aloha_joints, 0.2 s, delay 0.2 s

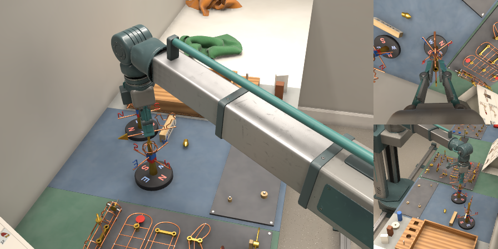R joints 31 96 167 167 -1 -97 -63, 723 -406 162, -2 -1 -100, -54 84 0, 12. Torso joints 618. Base. Camera 365 333 784, 26 -75 -61, -96 -29 -5
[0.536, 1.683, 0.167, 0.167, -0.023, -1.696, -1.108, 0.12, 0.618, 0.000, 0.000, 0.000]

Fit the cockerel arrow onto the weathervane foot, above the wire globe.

[0.536, 1.668, 0.166, 0.166, -0.027, -1.684, -1.107, 0.00, 0.618, 0.000, 0.000, 0.000]
